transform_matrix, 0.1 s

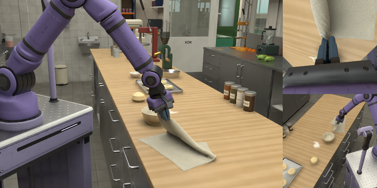R 792 219 1009, 17 30 -94, -44 -83 -35, 3. Camera 1312 -804 1431, -51 82 -27, 85 53 1
matrix: 0.879 -0.445 0.173 0.792 -0.477 -0.826 0.301 0.219 0.009 -0.347 -0.938 1.009; gripper: 0.003

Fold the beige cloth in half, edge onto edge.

matrix: 0.878 -0.425 0.220 0.779 -0.479 -0.787 0.390 0.196 0.008 -0.447 -0.894 0.981; gripper: 0.000
